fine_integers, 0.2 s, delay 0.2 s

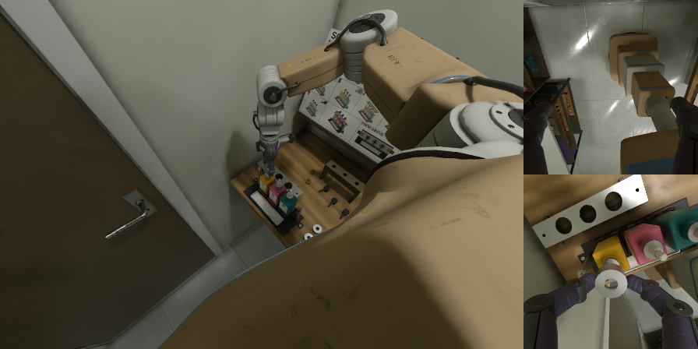R 376 -333 1031, 0 -1 -100, -90 44 -1, 29, tips 0 -23 146, 0 23 147. L 332 230 1363, -18 0 -98, 0 -100 0, 126, tips 0 75 146, 0 -74 147. Base. Head -40 55. Camera 71 -47 1582, 44 -37 -82, -64 -77 0
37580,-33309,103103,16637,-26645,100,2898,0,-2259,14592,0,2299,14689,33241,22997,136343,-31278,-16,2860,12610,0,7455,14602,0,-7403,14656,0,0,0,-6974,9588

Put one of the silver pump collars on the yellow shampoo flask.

37533,-33280,100891,16648,-26658,106,1396,0,-1603,14471,0,1340,14444,33222,23000,136353,-31286,-13,2853,12610,0,7455,14602,0,-7403,14656,0,-2,0,-6972,9586
